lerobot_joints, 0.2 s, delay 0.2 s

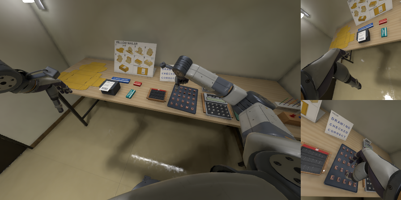R joints 61 52 -54 105 -142 103 -100, 586 -334 152, 0 0 -100, 72 -69 0, 20, tips 15 23 125, 15 71 125, 6 43 74, -10 40 66, -21 39 60. L joints 65 57 -42 121 61 -97 49, 518 260 257, 0 0 -100, -100 0 0, 96, tips 15 12 123, 21 -106 124, 4 -106 125, -13 -107 122, -28 -104 102. Torso joints 642. Base. Camera 127 -21 573, 66 -18 -73, -26 -96 0
{"right_j1.pos": 61.0, "right_j2.pos": 51.6, "right_j3.pos": -54.1, "right_j4.pos": 105.1, "right_j5.pos": -142.4, "right_j6.pos": 102.6, "right_j7.pos": -100.3, "right_grip.pos": 20, "right_thumb_x.pos": 14.6, "right_thumb_y.pos": 22.6, "right_thumb_z.pos": 124.7, "right_index_x.pos": 15.3, "right_index_y.pos": 71.0, "right_index_z.pos": 125.4, "right_middle_x.pos": 6.2, "right_middle_y.pos": 43.4, "right_middle_z.pos": 73.9, "right_ring_x.pos": -10.1, "right_ring_y.pos": 40.3, "right_ring_z.pos": 65.9, "right_little_x.pos": -21.4, "right_little_y.pos": 39.2, "right_little_z.pos": 59.6, "left_j1.pos": 65.0, "left_j2.pos": 57.1, "left_j3.pos": -41.8, "left_j4.pos": 121.4, "left_j5.pos": 60.8, "left_j6.pos": -97.3, "left_j7.pos": 48.8, "left_grip.pos": 100, "left_thumb_x.pos": 15.0, "left_thumb_y.pos": 12.0, "left_thumb_z.pos": 123.1, "left_index_x.pos": 21.1, "left_index_y.pos": -105.6, "left_index_z.pos": 124.2, "left_middle_x.pos": 4.0, "left_middle_y.pos": -106.2, "left_middle_z.pos": 125.3, "left_ring_x.pos": -12.6, "left_ring_y.pos": -106.9, "left_ring_z.pos": 121.5, "left_little_x.pos": -28.2, "left_little_y.pos": -104.4, "left_little_z.pos": 102.2, "t1.pos": 641.5, "forward.pos": 0.0, "left.pos": 0.0, "turn_left.pos": 0.0}

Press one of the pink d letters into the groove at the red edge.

{"right_j1.pos": 59.6, "right_j2.pos": 51.8, "right_j3.pos": -55.0, "right_j4.pos": 100.1, "right_j5.pos": -143.7, "right_j6.pos": 96.9, "right_j7.pos": -102.3, "right_grip.pos": 21, "right_thumb_x.pos": 14.7, "right_thumb_y.pos": 22.2, "right_thumb_z.pos": 124.8, "right_index_x.pos": 14.3, "right_index_y.pos": 70.7, "right_index_z.pos": 125.3, "right_middle_x.pos": 6.2, "right_middle_y.pos": 43.4, "right_middle_z.pos": 74.0, "right_ring_x.pos": -10.1, "right_ring_y.pos": 40.4, "right_ring_z.pos": 65.9, "right_little_x.pos": -21.1, "right_little_y.pos": 39.2, "right_little_z.pos": 59.7, "left_j1.pos": 65.1, "left_j2.pos": 57.0, "left_j3.pos": -41.9, "left_j4.pos": 121.3, "left_j5.pos": 60.7, "left_j6.pos": -97.4, "left_j7.pos": 48.8, "left_grip.pos": 100, "left_thumb_x.pos": 15.0, "left_thumb_y.pos": 12.0, "left_thumb_z.pos": 123.1, "left_index_x.pos": 21.1, "left_index_y.pos": -105.6, "left_index_z.pos": 124.2, "left_middle_x.pos": 4.0, "left_middle_y.pos": -106.2, "left_middle_z.pos": 125.3, "left_ring_x.pos": -12.6, "left_ring_y.pos": -106.9, "left_ring_z.pos": 121.5, "left_little_x.pos": -28.2, "left_little_y.pos": -104.3, "left_little_z.pos": 102.2, "t1.pos": 641.5, "forward.pos": 0.0, "left.pos": 0.0, "turn_left.pos": 0.0}
